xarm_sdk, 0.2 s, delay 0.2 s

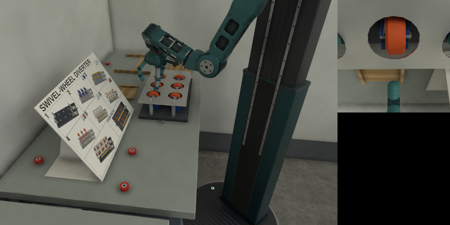R 189 -429 99, 19 -21 -96, 96 24 14, 112, tips 0 -80 151, 71 41 151, -27 16 151. Base. Camera 805 467 632, -53 -65 -55, -78 63 1
arm.set_servo_cartesian([189.5, -428.7, 98.6, 171.7, 14.1, 101.8])
arm.set_gripper_position(647)
arm.move_thumb(0.0, -80.1, 151.1)
arm.move_index(70.9, 40.9, 151.0)
arm.move_middle(-27.4, 15.8, 151.2)
base.move(0.0, 0.0, 0.0)

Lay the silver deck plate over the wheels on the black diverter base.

arm.set_servo_cartesian([185.3, -428.1, 102.9, 171.3, 13.8, 101.8])
arm.set_gripper_position(698)
arm.move_thumb(0.0, -93.2, 146.0)
arm.move_index(70.2, 40.8, 153.7)
arm.move_middle(-27.5, 16.4, 151.3)
base.move(-0.1, 0.0, 0.0)
